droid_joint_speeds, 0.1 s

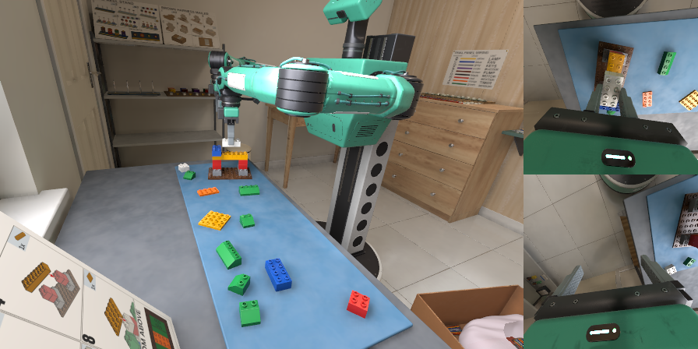R joints 101 67 -91 123 -82 96 -113, 464 -320 192, 0 -1 -100, 18 98 -1, 110. L joints 93 13 -91 101 93 -89 73, 498 -51 142, -1 0 -100, 27 96 0, 30. Torso joints 514. Base. Camera 776 788 401, -40 -82 -40, -91 42 6

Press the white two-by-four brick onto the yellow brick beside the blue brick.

[0.00, 0.00, 0.00, 0.00, 0.00, 0.00, 0.00, 0.00, 0.00, 0.00, 0.00, 0.00, 0.00, 0.00, 0.00, 0.83, 0.000, 0.000, 0.000, 0.00]
